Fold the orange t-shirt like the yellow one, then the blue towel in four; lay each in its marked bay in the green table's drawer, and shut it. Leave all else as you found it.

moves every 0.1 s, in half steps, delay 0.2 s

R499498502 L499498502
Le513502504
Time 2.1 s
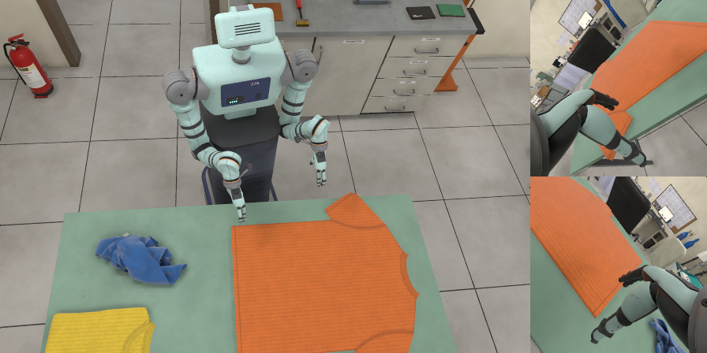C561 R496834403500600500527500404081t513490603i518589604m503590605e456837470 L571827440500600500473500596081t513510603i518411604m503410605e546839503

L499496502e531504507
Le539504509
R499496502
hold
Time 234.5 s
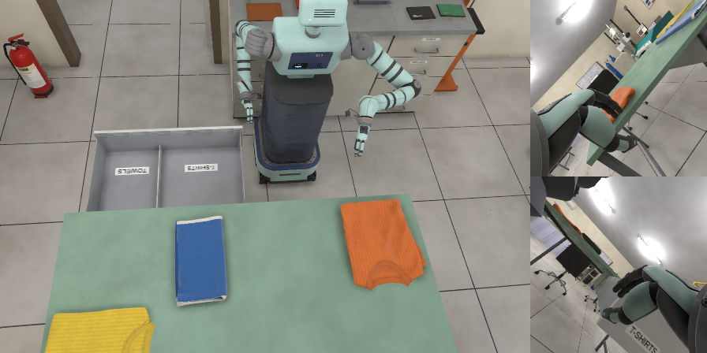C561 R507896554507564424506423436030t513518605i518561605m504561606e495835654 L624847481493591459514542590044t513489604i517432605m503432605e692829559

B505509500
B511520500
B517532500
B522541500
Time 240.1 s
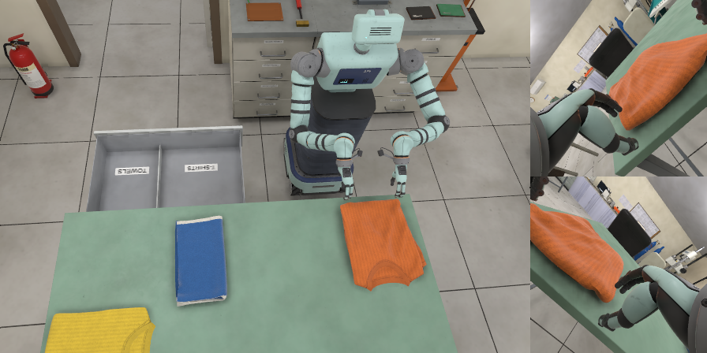C561 R605850431502597474508474404052t513507605i518571605m503571606e562856510 L658850436502597474491526596051t512493604i518429605m503429605e714832512

hold
R501498492 L501496494
R502498482 L501498484
R502500478t500501500m500499500 L504500480
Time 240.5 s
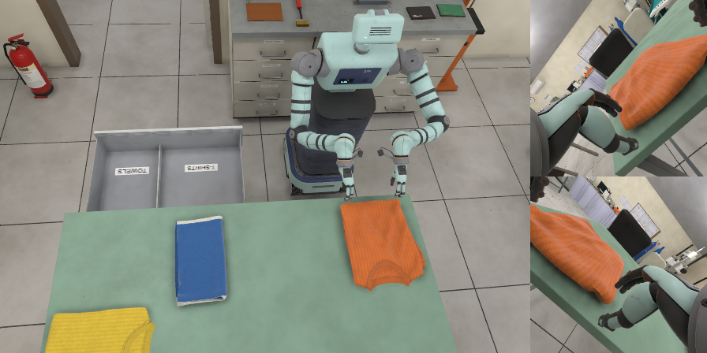C561 R606850431502596474508474404052t513507605i518571605m503572606e562856510 L658850435502597474491526596051t512493604i518429605m503429605e714832512

R502500478i500499500 L504500478t500499500i500501500m500501500
R502502478t500504500i500497500m500498500 L502502478
R502506476t500501500i500499500 L502506478t500498500m500500501
R502508478t500504500i500497500m500498500 L502508480i500501500m500501500
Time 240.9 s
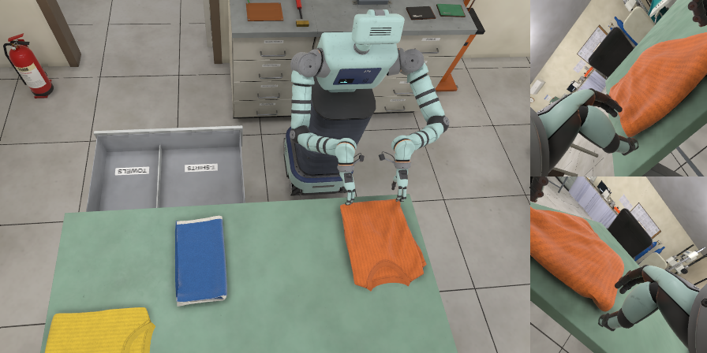C561 R606851425502597474508474404050t513508605i518570605m504571606e562854507 L659851430502597474491526596050t512492604i518429605m503429605e713831511

R502510482t500499500i500501500m500500499 L502510482
R501514486i500501500 L501514486
R501518488t500499500i500501500 L501518490
R501522490 L501522492
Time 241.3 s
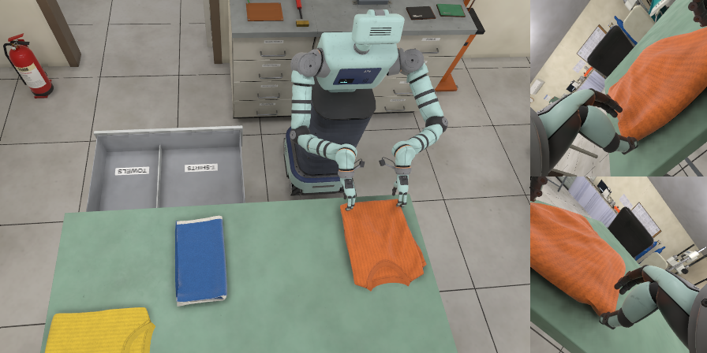C561 R607854420502597474508474404048t513509605i518570605m504570605e562852505 L660854426502597474491526596048t513491604i518430605m503430605e711831510

R501524494 L501524494
R500522496 L500522496
R500520498m500500501 L500520498500500500500
R500516500 L500516500e496498498
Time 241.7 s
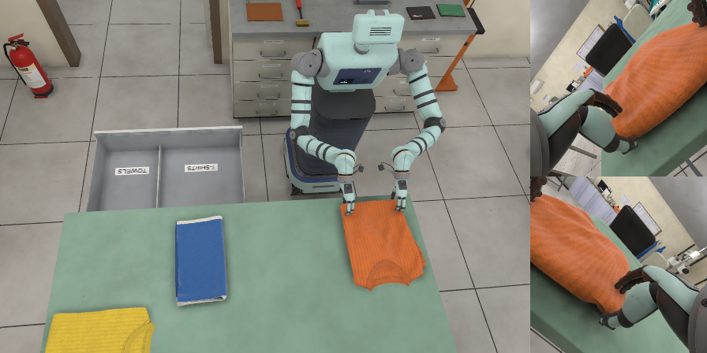C561 R607860418502597474508474404048t513509605i518570605m504570605e561852506 L660860424502597474491526596048t513491604i518430605m503430605e710833510

R500512500 L498512502
R498510500
R498510498 L500508498t501502501
Rt500497500
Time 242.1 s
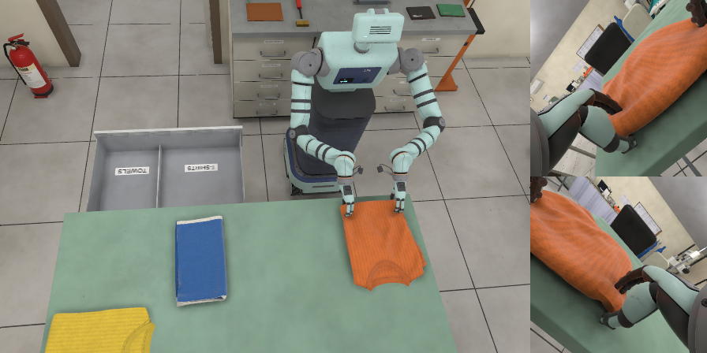C561 R607862418503596474508474404047t512511604i518570605m504570606e561852506 L660862424502597474491526596046t512489604i518430605m503430605e709833510

Lt501503501
Rt501500500i500498500m500497500 Lt501500500i500502500m500502500
Rt500505500i500496500m500498499 Lt501496500i500503500
R498510496t501513499i499491499m500495499 L500508496t501488499i500508500m500504500
Rt502525495i499484498m500492498 Lt502475495i500515498m500508499
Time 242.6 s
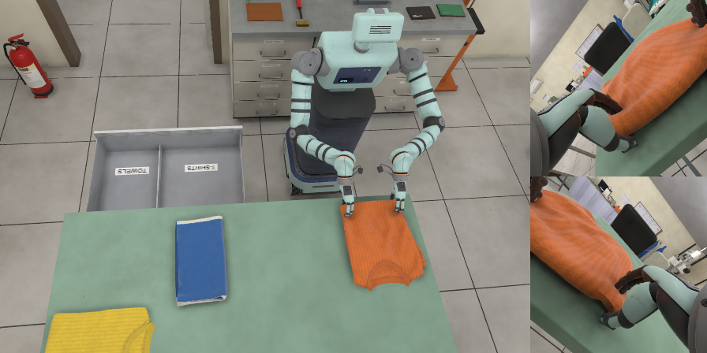C561 R607862418503597474509474404046t513510604i518569605m504569606e561852506 L660862424502597475491526596046t512489604i518431605m503431605e709833510

R499508494t502528493i499483497m500490498 L501506494t502472493i500517497m500510498
R500502496t502523493i500485496m500490498 L500502496t503468487i499523493m500514496
R500496502t501508498i500492498m500493499 L500496502t502483494i499515496m500511498
R500498502t500497502i500497500m500496501 Lt500495499i500509498m500507500
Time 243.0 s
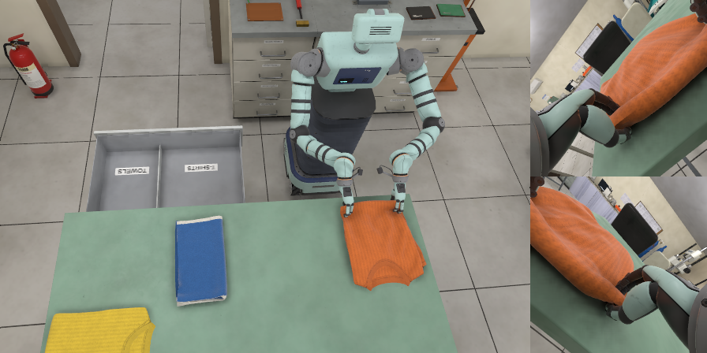C561 R607863416503597474508474404013t514533600i517556604m504560603e561852506 L660864422502597474491526596013t514467600i518444604m503439604e709833510

Rt500495503i500498500m500498501 L502500500t500500501i500506499m500503501
R500500500t500494503i500499501m500500501 Lt500503502i501503500m500502501
R498500498t499490503i500502501m500500501 L502500498t499508503i500500501m500501501
Rt499490502 Lt499511503i501497501m500500501
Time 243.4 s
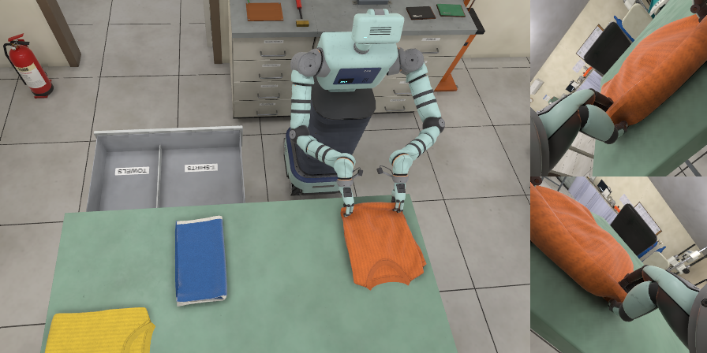C561 R607863416503596474508473404012t513531602i517555604m504557604e561852506 L660863422502596474491526596007t514465601i517447604m503444604e709833510

R500500498t499495502i501500501m500499501 L500500498t499508503i500499501m500501501
Rt500502500i500499500 L500500498t499500501m501500500
R500502498t501514496i500492498m500496498 L500500498t500491498i500504499m500502499
Rt503527489i499483494m500491497 Lt502479493i500512496m500506498
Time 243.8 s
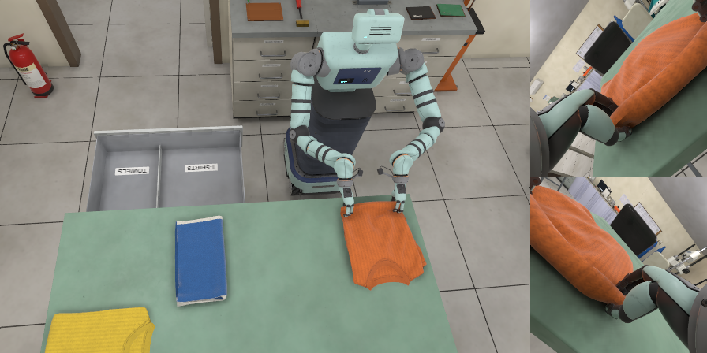C561 R607863416503596474508473404018t513525604i518555605m504557605e561851505 L660863421502596474491526596016t513474604i518446605m503445605e709833510

R500500496t505533482i499478490m500488495 L500500496t503471485i499518492m500510496
Rt505528484 Lt504470483i499521491m500511496
R500500500t504528484i499479490m501489496 L500500500t504471483i499521491m501511496
R500502498 L502500498i500521491
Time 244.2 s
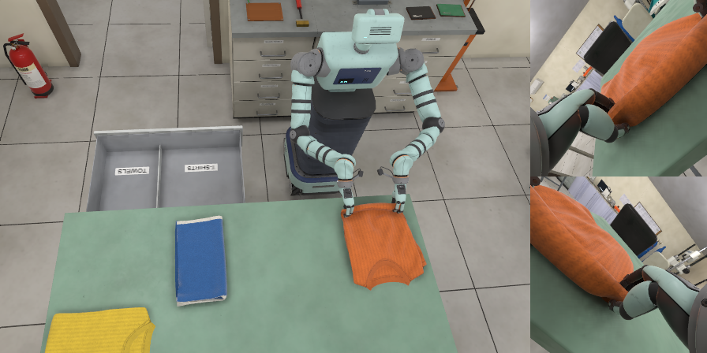C561 R607863415503596474508473404005t514535602i519551604m503553604e561851505 L660863421502596474491526596005t514466602i517449604m503447604e708832509

Rt504528483i496479490m500488495 Lt505470482i500521490m501511496
R498500498t505529483i500477490m500488495 L502502498i500522489
R498500498 L500502498t504469481m500511495
Rm500488495 Lm500512495
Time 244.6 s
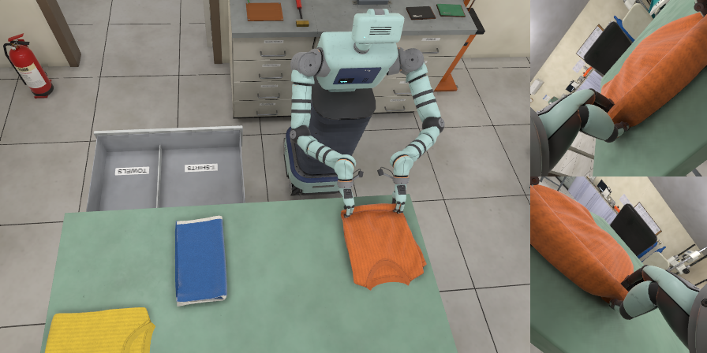C561 R607863415503596473508473404005t513535602i518552604m504553604e561851505 L660863420502596474491526596004t514466603i518450604m504448604e708832509

Rt505530482i498477489m500487495
R500502500
Lt504468481
Ri499476488 Li499523489
hold
Rt505531481
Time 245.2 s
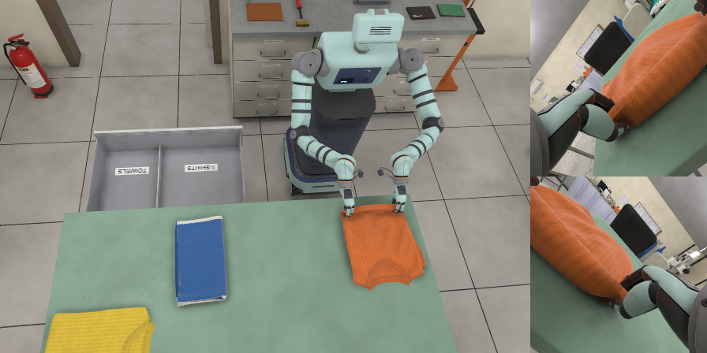C561 R607863414503596473508473404004t513535602i518551605m504552605e562851505 L660863420502596474491526596004t514466603i517450605m504449604e708832509

Lt504468480m500512495
R500500500m500487494 L500500500
R500492500 L502492500
R498482502 L502482500i499524488
R498472504498500500500 L502470502498500500500m501512494
R497464506 L500462504496500500500
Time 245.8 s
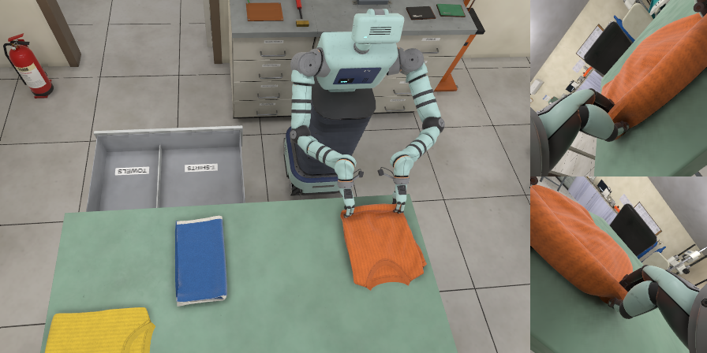C561 R607861414503596474508474404004t513535602i519551605m503552605e562850504 L660861420502597474491526596003t514466603i517450605m503450604e708832509

R499460508496500500500 L499460506496500500500t504467480
R499458508e497488490 L499458506496500500500
R497460506496500500500 L502460504
R498462504 L500464502498500500500
